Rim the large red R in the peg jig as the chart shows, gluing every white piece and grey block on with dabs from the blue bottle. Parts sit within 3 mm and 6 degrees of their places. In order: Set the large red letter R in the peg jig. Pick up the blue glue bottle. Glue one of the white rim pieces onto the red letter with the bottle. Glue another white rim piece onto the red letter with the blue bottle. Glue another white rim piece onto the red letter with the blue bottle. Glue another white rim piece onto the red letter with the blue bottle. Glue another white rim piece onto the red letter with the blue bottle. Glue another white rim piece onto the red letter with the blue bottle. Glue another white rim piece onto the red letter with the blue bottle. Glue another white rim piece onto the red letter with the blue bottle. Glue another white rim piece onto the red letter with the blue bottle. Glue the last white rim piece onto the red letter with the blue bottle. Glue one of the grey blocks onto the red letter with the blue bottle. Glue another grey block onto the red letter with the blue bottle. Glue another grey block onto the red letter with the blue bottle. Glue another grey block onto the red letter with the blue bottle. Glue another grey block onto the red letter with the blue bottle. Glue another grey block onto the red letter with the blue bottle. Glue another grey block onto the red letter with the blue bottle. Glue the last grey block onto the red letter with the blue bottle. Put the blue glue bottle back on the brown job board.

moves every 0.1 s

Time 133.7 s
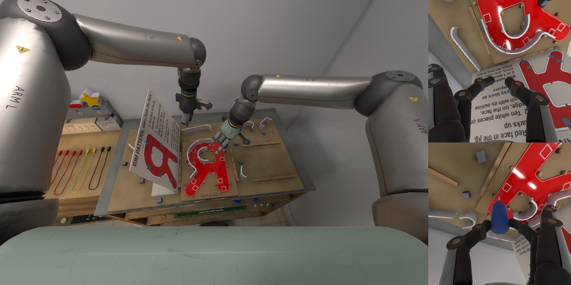C555 R516641353482597517428499430029t500477644i523584643m500523646r477577645e594552315 L471622365487599498465494407018t500519645i523401632m500483646r477400632e432522317 E500555

R502500498 L473446490497540492500r500497497e460463476
L465455492497541493500r500499499e463470475
L458466493498542494500i500496496e464480477
L452476493498543496500e465487477
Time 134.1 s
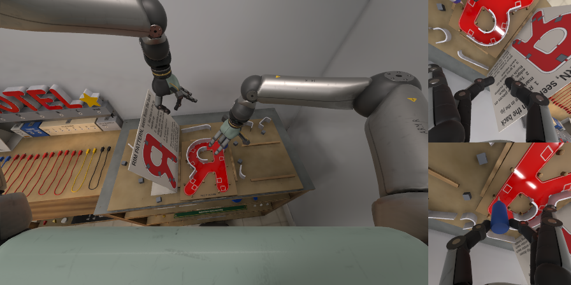C555 R515641353482597517428499430029t500477644i523584643m500523646r477577645e593552316 L456601363498600500416498445018t500519645i523400632m500483646r477397629e412508306 E500555

L447485492499543498500e469490478
L445491491499543499500
L443496491500543500500
L442499492500543501500e472505483
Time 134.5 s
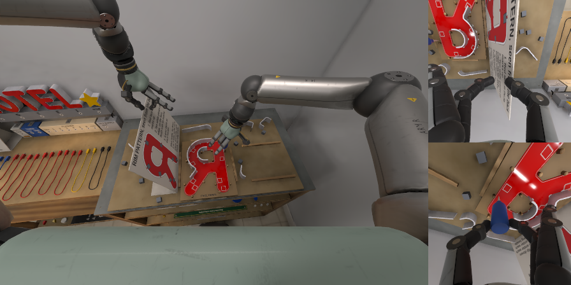C555 R515641353482597517428499430029t500477644i523584643m500523646r477577645e594552316 L432597360501600500400501507018t500519645i523400631m500483646r477397629e397504295 E500555

L442501492500543501500e474509486
L442503492499544501500e476511487
R500500499 L448510493499544501500e480513491
L456518493499544501500e482518495
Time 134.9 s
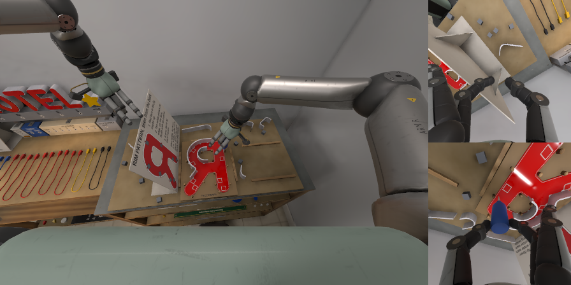C555 R516641353482597517428499430029t500477644i523584643m500523646r477577645e594552316 L408599357500600499425501566018t500519645i523400631m500483646r477397629e385509288 E500555

L466530494499543501500e485523500
L476543494498543501500e489528506
L487553495498542502500e491536512
L496560497498539502500e494541515
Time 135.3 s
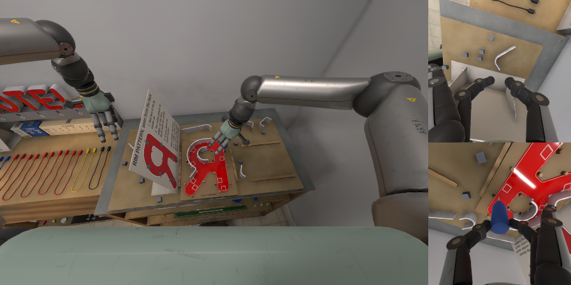C555 R515641353482597517428499430029t500477644i523584643m500523646r477577645e594552316 L396617356498600497479502598018t500519645i523400631m500483646r477397629e379521289 E500555

L500564497498537501500e498544517
L501563497498536500500e502544517
L502562496497536500500e505542516
L502562496497535500500e508541516
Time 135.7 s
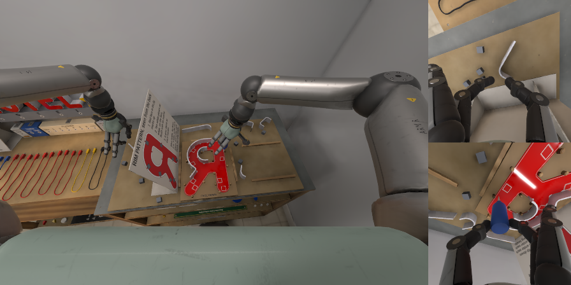C555 R516641353482597517428499430029t500477644i523584643m500523646r477577645e594552316 L396646354496600494534507594018t500519645i523400631m500483646r477397629e379540295 E500555

L502550497498529500500e509534513
L501536498499521500500e507526509
L501519499500511500500e505515506
L502506498500504500500e503508504
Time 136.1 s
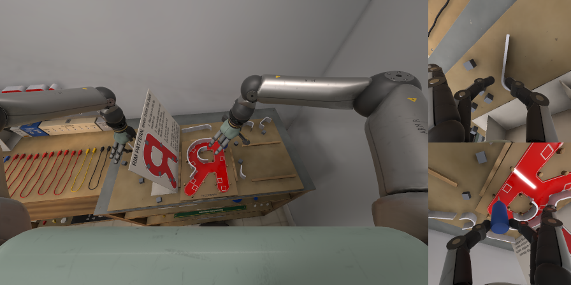C555 R516641353482597517428499430029t500477644i523584643m500523646r477577645e594552316 L396663354494600493562509578018t500519645i523400631m500483646r477397629e381551298 E500555

Le502503503
hold
hold
hold
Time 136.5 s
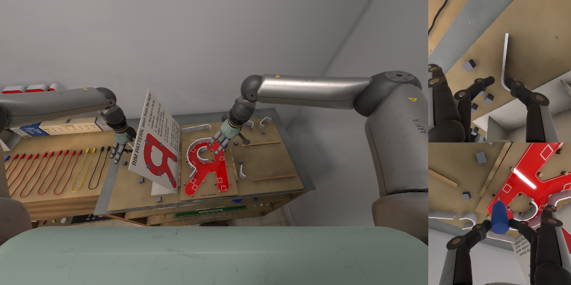C555 R515640353482597517428499430029t500477644i523584643m500523646r477577645e594552316 L396663354494600494563509578018t500519645i523400631m500483646r477397629e381551298 E500555

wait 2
L501498499
R502499499 L503498500
R503499499
hold
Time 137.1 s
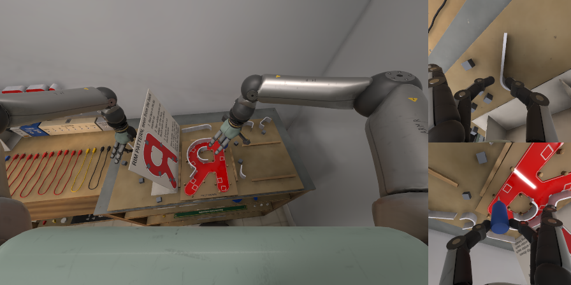C555 R516640353482597517428499430029t500477644i523584643m500523646r477577645e594552316 L396662354494600494563509578018t500519645i523400631m500483646r477397629e381551298 E500555

hold
hold
R501505497 L500501500
R501512496 L500504502500500499500
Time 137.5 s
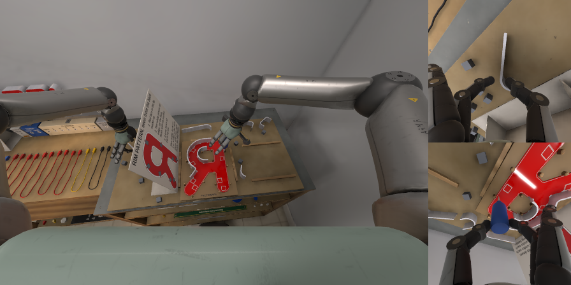C555 R516641353482597517428499430029t500477644i523584643m500523646r477577645e594552316 L396663355494600494562509578018t500519645i523400631m500483646r477397629e381551299 E500555

R501513497 L500508502
R501507498 L500511501
R501497498 L500511500
R501487500 L500510499
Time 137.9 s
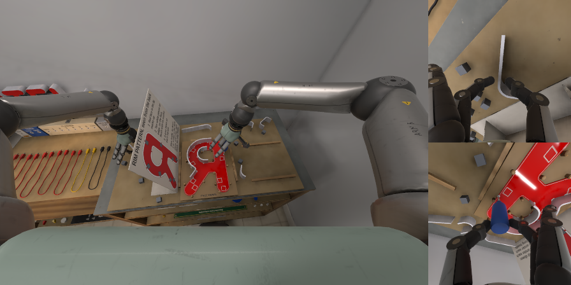C555 R516645352482597517428499430029t500477644i523584643m500523646r477577645e594554316 L396668355495600493563508578018t500519645i523400631m500483646r477397629e383554300 E500555

R500482504 L500507499
R500482510 L501505498
R498489524
R497497534e481496507
